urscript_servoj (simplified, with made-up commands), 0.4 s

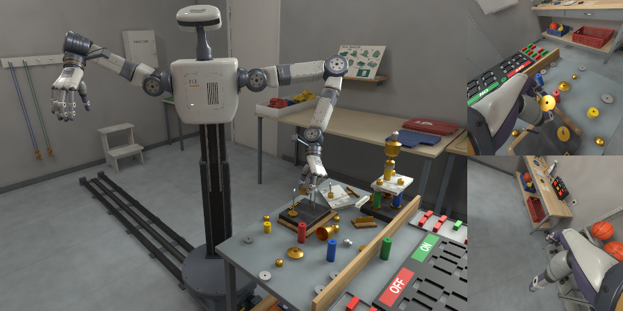R joints -8 119 22 112 101 -58 36, 502 -359 549, 0 0 -100, 100 0 0, 96, tips 15 -12 123, 21 106 124, 4 106 125, -13 107 122, -28 104 102. L joints 7 99 -60 121 -20 -20 143, 381 401 187, 14 -38 -91, -94 -34 0, 21, tips 15 -22 124, 15 -70 125, 6 -45 63, -10 -42 57, -22 -42 51. Torso joints 868. Base. Camera 1429 166 775, -92 -4 -38, -3 100 -3
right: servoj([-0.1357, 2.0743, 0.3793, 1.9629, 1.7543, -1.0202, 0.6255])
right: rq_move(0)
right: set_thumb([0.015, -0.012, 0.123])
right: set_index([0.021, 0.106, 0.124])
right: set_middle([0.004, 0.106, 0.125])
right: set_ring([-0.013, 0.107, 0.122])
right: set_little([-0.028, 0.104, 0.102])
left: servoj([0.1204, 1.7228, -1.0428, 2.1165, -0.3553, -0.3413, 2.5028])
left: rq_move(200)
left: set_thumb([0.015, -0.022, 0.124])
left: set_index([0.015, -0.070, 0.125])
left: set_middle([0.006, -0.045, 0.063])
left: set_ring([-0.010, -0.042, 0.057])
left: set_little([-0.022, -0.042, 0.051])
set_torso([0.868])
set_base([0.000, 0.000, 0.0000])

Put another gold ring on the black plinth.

right: servoj([-0.1367, 2.0740, 0.3781, 1.9638, 1.7523, -1.0186, 0.6264])
left: servoj([0.5354, 1.7627, -1.4285, 2.0420, -0.6744, -0.1001, 2.6708])
left: rq_move(238)
left: set_thumb([0.015, -0.028, 0.123])
left: set_index([0.016, -0.064, 0.124])
left: set_ring([-0.010, -0.043, 0.057])
left: set_little([-0.021, -0.042, 0.051])
set_torso([0.869])
set_base([0.000, 0.000, 0.0002])
